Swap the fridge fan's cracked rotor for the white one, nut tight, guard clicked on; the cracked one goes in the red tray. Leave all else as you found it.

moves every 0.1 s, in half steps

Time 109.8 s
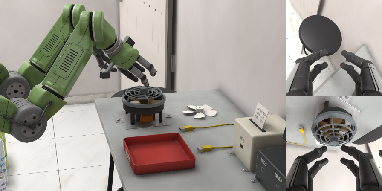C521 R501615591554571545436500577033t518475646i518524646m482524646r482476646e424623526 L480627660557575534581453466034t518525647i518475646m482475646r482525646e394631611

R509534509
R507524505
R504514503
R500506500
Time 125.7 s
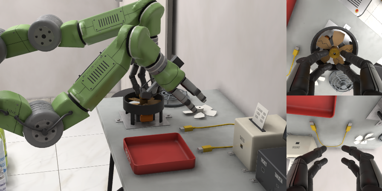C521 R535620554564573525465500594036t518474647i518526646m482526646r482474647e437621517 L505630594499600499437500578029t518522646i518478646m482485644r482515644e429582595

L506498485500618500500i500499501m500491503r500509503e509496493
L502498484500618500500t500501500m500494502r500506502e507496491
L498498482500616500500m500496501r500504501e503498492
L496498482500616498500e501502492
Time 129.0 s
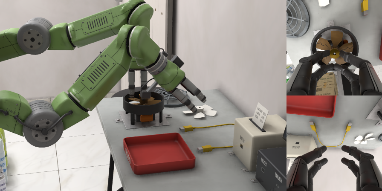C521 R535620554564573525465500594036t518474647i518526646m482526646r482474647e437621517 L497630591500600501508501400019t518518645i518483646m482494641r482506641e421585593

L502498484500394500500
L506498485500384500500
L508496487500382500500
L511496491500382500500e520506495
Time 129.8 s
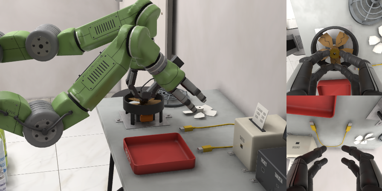C521 R535620554564573524465500594036t518474647i518526646m482526646r482474647e437621517 L502630586500600500599500511019t518518646i518483646m482494642r482506642e428589592

Re502494500 L513496508500382500500e519502504
L510496513500382500500e513498506
Re500496500 L508496515502382500500e513500506
L504496516502382500500e509502507
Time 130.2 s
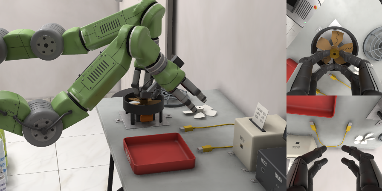C521 R535620554564573525465500594036t518474647i518526646m482526646r482474647e436620517 L505630589499600500545501590019t518518646i518483646m482494642r482506642e431589593

L500494518500382498500e505500509
L496494519500382498500e501500510
L492494517500382500500e499500508
L488494516500382500500e497498508
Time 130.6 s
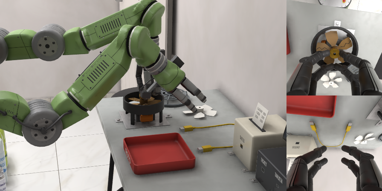C521 R535620554564573525465500594036t518474647i518526646m482526646r482474647e436620517 L505630593500600500458500591019t518518646i518483646m482494642r482506642e431589594

Re500498500 L486494514500384500500e493496507
Re502502500 L481494510500384500500e491494505
Re504504501 L479494507500382500500e489494506
Re504504501 L478494503498382500500e488494504
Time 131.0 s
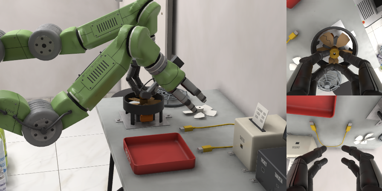C521 R535620554564573525465500594036t518474647i518526646m482526646r482474647e436620517 L502630595501600500403500526019t518518646i518483646m482494642r482506642e428589595

L480494501498386500500e490496501
L484494498500408500500e496502501
L488494498500436500500e498504500
L492494497498466500500
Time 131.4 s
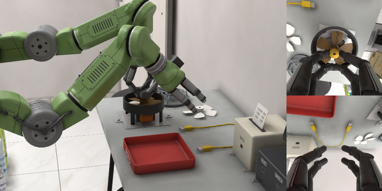C521 R535620554564573524465500594036t518474647i518526646m482526646r482474647e436621517 L499630595500600500409501459019t518518646i518483646m482494642r482506642e425590595

hold
hold
L496494501500500500500
hold
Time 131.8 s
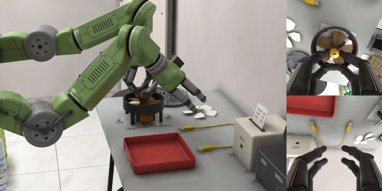C521 R535620554564573525465500594036t518474647i518526646m482526646r482474647e436621517 L499630595500600500411500454019t518518646i518483646m482494642r482506642e425590595

Lt500489496i500518493m500507497r500493497
L496496501500502500500t500496499i500506498m500502499r500498499
L496496501500504500500t500501500i500499500m500499500r500501500
L496496501500504498500t500501500i500499500m500499500r500501500
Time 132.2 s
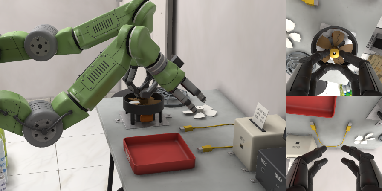C521 R535620554564573525465500594036t518474647i518526646m482526646r482474647e436621517 L499629595500600501411500455022t518519646i518481647m482493642r482507642e425590595

L498498500498508498500t500502500i500499500m500498500r500502500
L500500502498526500500t500502500i500498500m500498500r500502500
L504500503500548500500t500504499i500497499m500496500r500504500
L510500501500580500500t500502499i500497499m500497500r500503500
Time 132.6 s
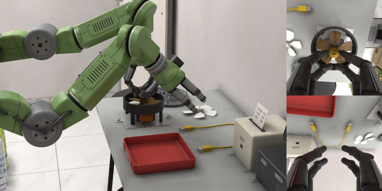C521 R535620554564573525465500594036t518474647i518526646m482526646r482474647e437621517 L500629595500600500402500481028t518522646i518479647m482490642r482510642e425589596

L514498500500604500500t500501500m500492502r500508502
L514498498500614500500m500490503r500510503
Re502502500 L513498494500616500500t500501501m500490504r500510504e510468497
L511498489500616498500m500493503r500507503e513478494
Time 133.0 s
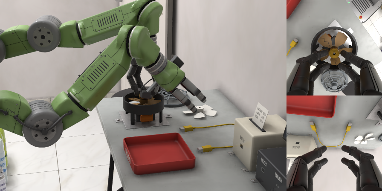C521 R535620554564573525465500594036t518474647i518526646m482526646r482474647e437621517 L504629594500600500422500562030t518523646i518477646m482480645r482520645e428583595

L508498487500616498500m500495502r500505502e513492494
L506498485500618500500e513496492
L504498483500618500500e509496493
L500498482500616498500e503500492
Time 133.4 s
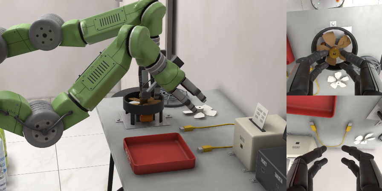C521 R535620554564573525465500594036t518474647i518526646m482526646r482474647e437621517 L506629591499600499498500600031t518523647i518477646m482477647r482523647e430581594

L494500483500616498500e501504492
L490498485500616500500e497502492
L488498485500616500500e497502492
L486498488500618500500e493502495
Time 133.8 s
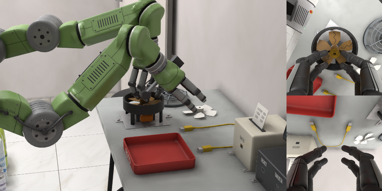C521 R535620554564573525465500594036t518474647i518526646m482526646r482474647e437621517 L504629588500600500568501573031t518523647i518477646m482477647r482523647e429582592

Re502500500 L483498490500618500500e487500496
L479498495500616500500e488504498
L480500499500616500500e488508500
L480498503500616500500e490506501
